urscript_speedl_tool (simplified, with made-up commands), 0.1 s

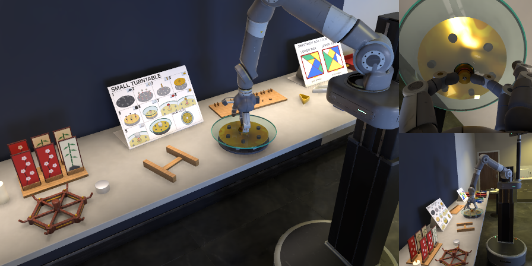R 170 894 1489, -1 100 6, -7 -6 100, 22, tips 0 -25 158, 30 107 170, 0 20 159, -30 107 170. Base. Camera 972, -2 53 85, 100 4 0

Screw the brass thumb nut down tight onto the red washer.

speedl(in_tool([-0.004, -0.003, 0.000, 0.01, -0.12, 2.10]), a=5)
rq_move(244)
set_thumb([0.000, 0.000, 0.000])
set_index([0.000, -0.024, 0.014])
set_middle([0.000, 0.000, 0.000])
set_ring([0.000, -0.018, 0.007])
set_base([0.000, 0.000, 0.00])
